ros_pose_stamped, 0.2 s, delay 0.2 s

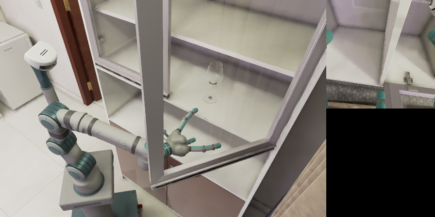R 614 -65 426, 91 41 -6, 21 -33 92, 184, tips 0 -106 179, 91 53 179, -91 53 179. Camera 337 -738 1269, 11 71 -70, 99 -16 -1
pose: {position: {x: 0.6136, y: -0.0652, z: 0.4257}, orientation: {x: 0.509, y: 0.521, z: 0.637, w: 0.252}}
gripper: {position: 0.1845}
thumb: {thumb_x: 0.0000, thumb_y: -0.1058, thumb_z: 0.1788}
index: {index_x: 0.0914, index_y: 0.0526, index_z: 0.1786}
middle: {middle_x: -0.0915, middle_y: 0.0533, middle_z: 0.1791}

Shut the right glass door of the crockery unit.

pose: {position: {x: 0.6296, y: -0.1178, z: 0.3496}, orientation: {x: 0.552, y: 0.410, z: 0.682, w: 0.251}}
thumb: {thumb_x: 0.0000, thumb_y: -0.1054, thumb_z: 0.1784}
index: {index_x: 0.0906, index_y: 0.0519, index_z: 0.1793}
middle: {middle_x: -0.0908, middle_y: 0.0527, middle_z: 0.1798}
